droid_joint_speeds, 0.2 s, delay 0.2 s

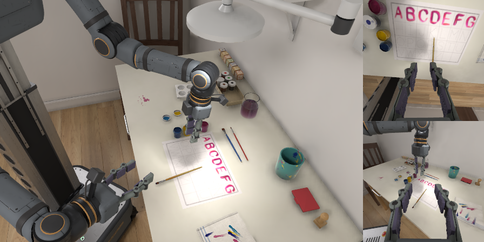R joints 15 9 69 86 -83 87, 529 -68 257, 15 96 -24, 99 -16 -3, 50. L joints 29 1 63 7 -97 -128, 543 200 154, -9 -11 -99, 79 -61 -1, 28. Torso joints 868. Camera 813 -366 838, -34 62 -71, 88 48 0

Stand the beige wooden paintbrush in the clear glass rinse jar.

[0.00, 0.00, 0.00, 0.00, 0.00, 0.00, 0.53, 0.02, -0.02, -0.02, 0.01, 0.00, 0.02, 0.73, 0.000]
